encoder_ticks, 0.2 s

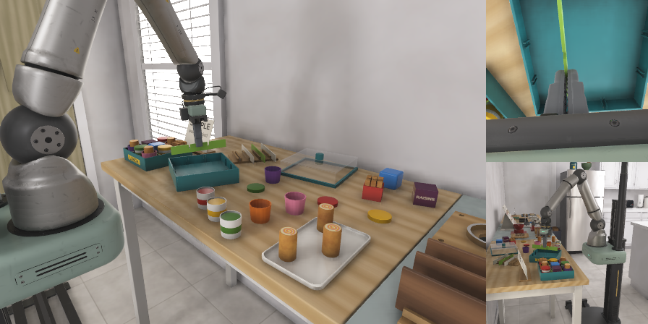R joints -2 20 18 118 -12 41 50, 462 129 105, 5 -2 -100, -37 -93 0, 2. Torso joints 530. Base. Camera -38 -638 339, 63 71 -31, 74 -67 -1
2020,2274,2253,3392,1911,2518,2620,2,530,0,0,2048

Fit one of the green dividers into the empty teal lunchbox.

2013,2302,2244,3399,1903,2487,2632,0,530,0,0,2048
